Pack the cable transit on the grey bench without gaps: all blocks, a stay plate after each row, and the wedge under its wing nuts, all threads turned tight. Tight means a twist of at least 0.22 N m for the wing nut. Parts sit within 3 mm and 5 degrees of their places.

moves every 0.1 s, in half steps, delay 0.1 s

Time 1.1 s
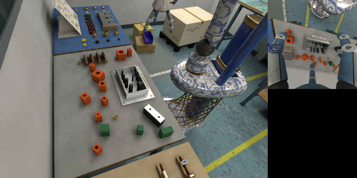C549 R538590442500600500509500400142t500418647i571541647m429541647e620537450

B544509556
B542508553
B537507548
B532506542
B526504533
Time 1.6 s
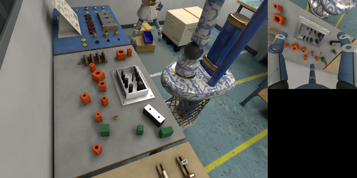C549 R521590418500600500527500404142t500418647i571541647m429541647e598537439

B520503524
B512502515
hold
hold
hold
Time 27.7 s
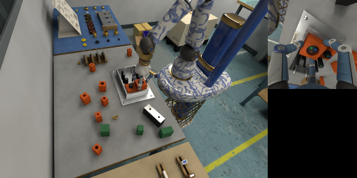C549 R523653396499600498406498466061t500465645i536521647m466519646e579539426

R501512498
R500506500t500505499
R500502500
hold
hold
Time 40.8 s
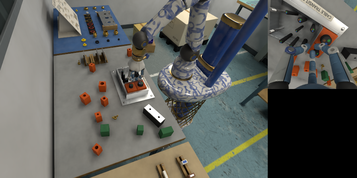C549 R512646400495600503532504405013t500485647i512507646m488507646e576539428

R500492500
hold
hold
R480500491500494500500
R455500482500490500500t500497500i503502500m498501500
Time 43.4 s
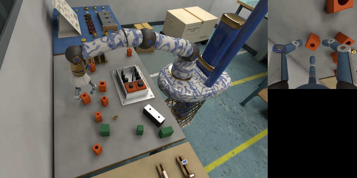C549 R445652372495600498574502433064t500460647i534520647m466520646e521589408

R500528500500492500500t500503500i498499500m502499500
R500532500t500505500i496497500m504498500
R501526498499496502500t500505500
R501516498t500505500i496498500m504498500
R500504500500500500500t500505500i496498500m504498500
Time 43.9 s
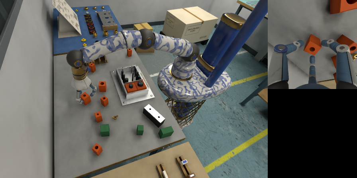C549 R445658372495600498577502436057t500464647i532518647m468519646e520589409

R500500500t500505500i496498500m504498500
Rt500505500i496498500m504498500
Rt500505500i496498500m504498500
Rt500505500i500501500m504497500
Rt500501500i501501500
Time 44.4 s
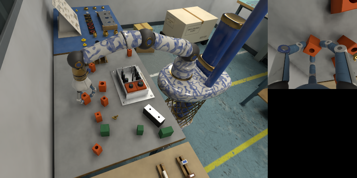C549 R445659372495600498577502436046t500471647i527516647m473516646e520589409

Rt500502499i496497499m503498499
Rt500505498i490494497m506497498
Rt500508497i487492495m509496496
R500496500i489494496
R500482500t500506498
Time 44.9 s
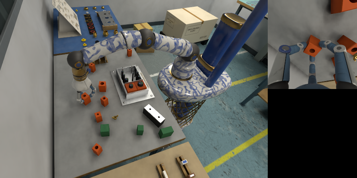C549 R445659371495600498577502436040t500474646i526514646m475514646e520589409

R500462500i490496497
R500436500499502502500
R505418503499504502500
R521410512500510500500
R539412520501514498500
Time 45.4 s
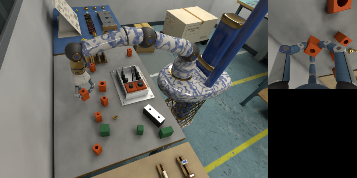C549 R445647372494600497576503435039t500475646i525514646m475514646e522586409

R564432533501516498500
R584460542501518498500e578384541
R596482549499518497500e585394540
R599494548499518497500
R598498550501518498500
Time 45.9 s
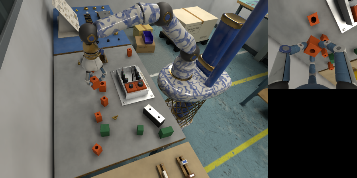C549 R460632379494600499566503425039t500475646i525514646m475514646e538560417

R598498550501518498500
R598498550499518497500
R598498550501518498500i490497497m509497497
R596498549502518497500
R597498547502518497500
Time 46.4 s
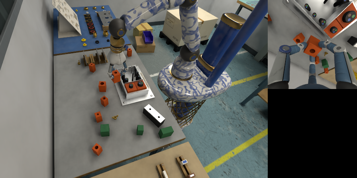C549 R489632394494600499551503414039t500475646i525514646m475514646e562544426

R597498547501518498500
R597498547499518497500
R586500543499516497500
R567506535501512498500
R541512521501508498500
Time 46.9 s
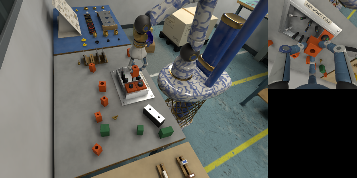C549 R515633406494600500537502407039t500475646i525514646m476514646e587537432

R517514507
R502512501
R499508502501500498500
R500504500
hold
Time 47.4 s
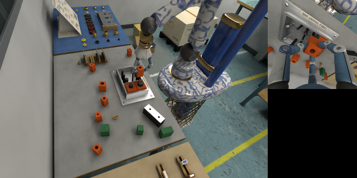C549 R520636409495600501533502406039t500475646i525514646m476514646e591537433

hold
hold
R499502502501498498500
R501506503500496496500t500504499i489497497m510498497
R501512503
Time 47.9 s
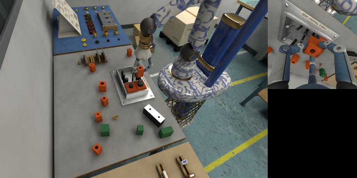C549 R520636409496600501534502406039t500475646i525514646m476514646e591537433

R500514500
R500516500
R500516500i489497496
R500516500
R502518501
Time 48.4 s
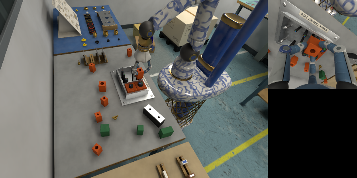C549 R520640409497600501535502406039t500475646i525514646m476515646e588537432

R502518501m510497497
R500520500
R500524500
R500526500
R500518500
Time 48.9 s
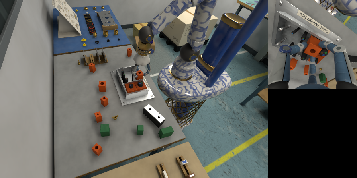C549 R520647409497600501535502406039t500475646i525514646m476515646e585538432

R500508500
R500502500
hold
Ri489497496
hold
Rt500503499i491498498m508497498
Rt500501499i497499499m503499499
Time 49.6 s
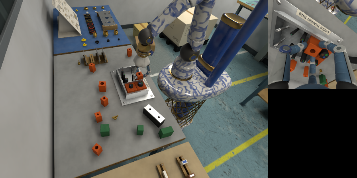C549 R520649409497600501535502406039t500475646i525515646m476515646e583538431

R500498500t500499500i501500500m499500500
Rt500498500i501500500m499501500
Rt500498500i501501500m499501500
R500496500t500497500i502501500m499501500
R500494500t500492500i505503500m495503500
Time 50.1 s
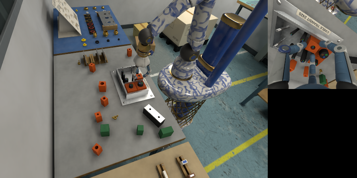C549 R520648409497600501535502406043t500473646i527515647m474516646e583538431

R502488501t500492500i504503500
R502484501i503502500m496502500
R500478500
R498478499
R500486500t500499501
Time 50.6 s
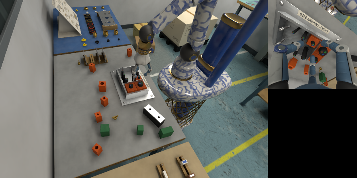C549 R520644409497600501535502406055t500465646i531518647m469518646e585537432

hold
hold
R500500500
R498500499
R480500496500504500500
R457500490500508500500t500498500i502501500m498501500
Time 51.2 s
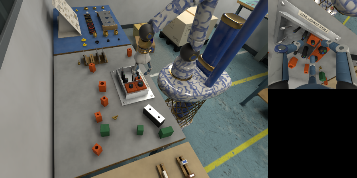C549 R520643409497600501535502406056t500464647i531518647m469518646e586537432

R431500485498510499500t500496500i504502500m496502500
R413500479498514499500
R401502477500516500500i502501500m498501500
R397502475500518500500
R394500473500518500500
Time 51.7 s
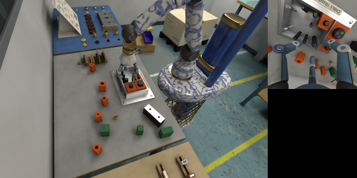C549 R502643405499600501525501403064t500460647i534520647m466520646e569541429

R394502473498518499500
R395506474497518501500
R399510476499518502500
R415522480499514502500
R438534484499512502500
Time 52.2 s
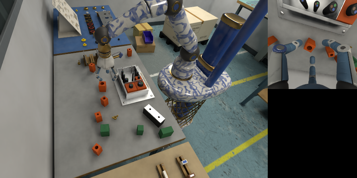C549 R471645397501600500507500400064t500460647i534520647m466520646e545554423

R468534492
R490526497
R500514500
R500508500
hold
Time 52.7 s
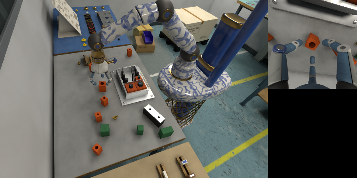C549 R465651396500600500503500400064t500460647i534520647m466520646e537561421

hold
hold
hold
R500516500
R498530499501498498500t500504500i497499500m502498500
R498534499t500506500i496497500m504497500
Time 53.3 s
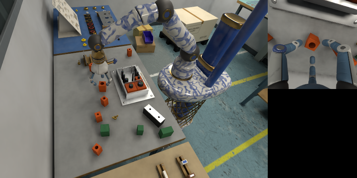C549 R465653396500600500503500400064t500460647i534520647m466520646e536561420

R500526500500498500500i496497500
R500514500t500506500i496497500m504498500
R500504500t500506500i495498500m504498500
Rt500506500i495498500m504498500
Rt500506500i495498500m504498500
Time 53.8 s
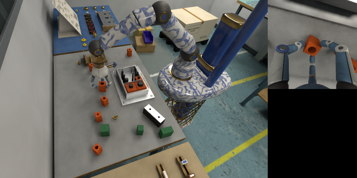C549 R465659395500600500504500400050t500468647i529516647m470517646e534563420

Rt500506500i495497500m504498500
Rt500501500i500499500
Rt500503499i497498499
Rt500506498i492496497m506496498
Rt500508497i490495496m508496497
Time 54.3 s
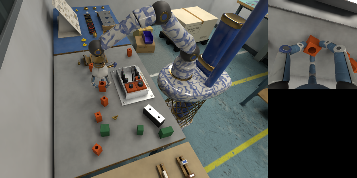C549 R465659395500600500504500400043t500473647i527515647m474515647e534563420

Rt500505498i492496497m506497498
R500496500i493497498m507497498
R500482500
R500462500
R500436500500498500500
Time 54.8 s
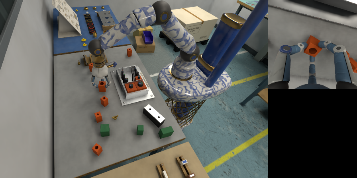C549 R465657395500600500504500400039t500475646i525514646m474514646e535563420

R504418500500496500500
R523410504500490500500t500505498i491497497m508497497
R545412509500482500500i490497497m509496497
R572436515501478498500t500506498m510496497
R592462516499478497500t500505498i490496496
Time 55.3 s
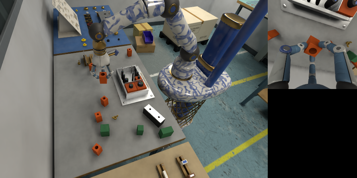C549 R470637396499600500512500401039t500476646i525514646m474514646e544554423

R601484519499478497500
R603496520501478498500
R596504517501480498500
R577508513499486497500
R545512509499492497500
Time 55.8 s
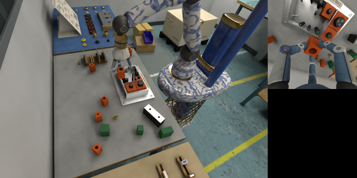C549 R495632401500600500531500405038t500476646i524514646m474514646e566542428

R519516503501496498500i490496497m511497496
R504514500501498498500
R500508500
hold
hold
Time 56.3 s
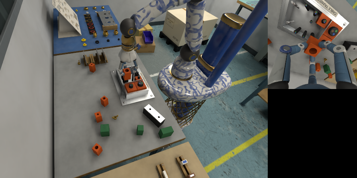C549 R501636402501600500535500406038t500476646i524514646m475515646e570541429

R500500500
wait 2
R501502503497500498500
R501504507494500499500
R502508505
R503512504t500504499i489497496
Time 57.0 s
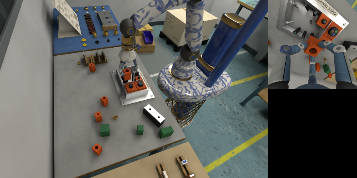C549 R501637403501600498535497406038t500476646i524514646m475515646e570541430

R500514500
R500516500
R500516500
R502518501
R502520501i489497496
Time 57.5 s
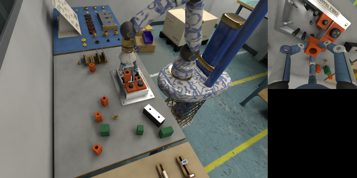C549 R502640403501600497535497406038t500476646i524514646m475515646e568541429

R502520501
R500522500m510497497
R500526500
R502520501t500503499
R502510501
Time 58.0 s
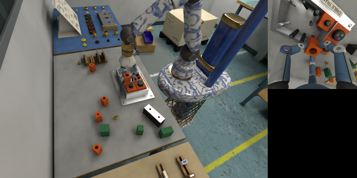C549 R502646403501600497535497406038t500476646i524515646m475515646e565542429

hold
hold
hold
Rt500502499i495498498m505498498
R499498502t500501500i499500500m501500500
Rt500499500i501501500m499500500
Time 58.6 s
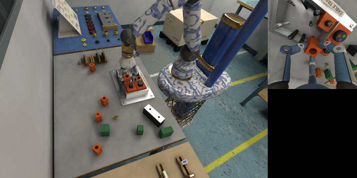C549 R502648403501600497535497406038t500476646i524515646m474515646e565542429

R500498500t500498500i501501500m499501500
R500496500t500497500i502501500m499501500
R500494500t500497500i502501500m498502500
R500488500t500491500i506503500m495503500
R500484500t500491500i504502500m496502500
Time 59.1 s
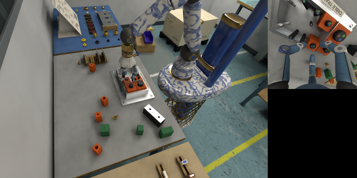C549 R502647403501600497535497406045t500473646i527516646m472517646e565542429

R502480501i503501500m498501500
R500480500
R500486500i501500500
hold
hold
